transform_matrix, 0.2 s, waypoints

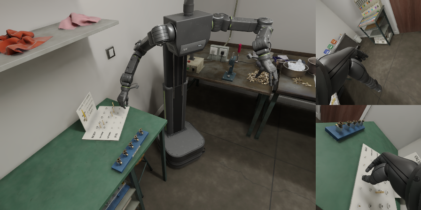R 70 -512 96, 1 0 -100, 64 -77 0, 5, tips 12 27 105, 13 52 105, 5 37 62, -8 34 55, -18 33 50. L 523 221 316, 0 0 -100, -100 0 0, 81, tips 13 10 103, 18 -89 104, 3 -90 105, -11 -90 102, -24 -88 86. Base. Camera 1047 -675 880, -71 30 -64, 44 90 -6
right matrix: 0.769 0.640 0.006 0.070 0.640 -0.769 0.000 -0.512 0.005 0.004 -1.000 0.096; gripper: 0.005; thumb: 0.012 0.027 0.105; index: 0.013 0.052 0.105; middle: 0.005 0.037 0.062; ring: -0.008 0.034 0.055; little: -0.018 0.033 0.050
left matrix: 0.000 -1.000 -0.002 0.523 -1.000 0.000 -0.001 0.221 0.001 0.002 -1.000 0.316; gripper: 0.081; thumb: 0.013 0.010 0.103; index: 0.018 -0.089 0.104; middle: 0.003 -0.090 0.105; ring: -0.011 -0.090 0.102; little: -0.024 -0.088 0.086
base: 0.000 0.000 0.000

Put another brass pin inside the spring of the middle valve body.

right matrix: 0.771 0.637 0.003 0.004 0.637 -0.771 0.000 -0.507 0.003 0.002 -1.000 0.073
